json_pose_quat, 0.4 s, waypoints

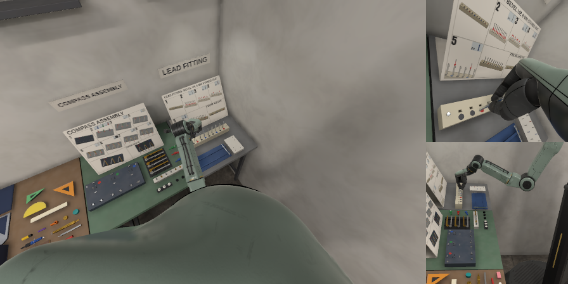R 617 269 930, 7 -6 -100, 100 1 6, 0, tips 19 46 148, 22 65 150, 8 54 76, -13 52 67. Base. Head 14 56. Camera 99 18 1689, 54 14 -83, 25 -97 0
{"arm": {"position": [0.617, 0.269, 0.930], "rotation": [0.045, 0.703, 0.710, 0.001], "gripper": 0.000, "thumb": [0.019, 0.046, 0.148], "index": [0.022, 0.065, 0.150], "middle": [0.008, 0.054, 0.076], "ring": [-0.013, 0.052, 0.067]}, "base": [0.000, 0.000, 0.000], "head": [0.250, 0.980]}

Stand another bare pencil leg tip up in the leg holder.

{"arm": {"position": [0.628, 0.268, 0.929], "rotation": [0.045, 0.858, 0.512, -0.015], "thumb": [0.021, 0.056, 0.145], "index": [0.024, 0.055, 0.147], "middle": [0.008, 0.053, 0.076], "ring": [-0.013, 0.051, 0.067]}}
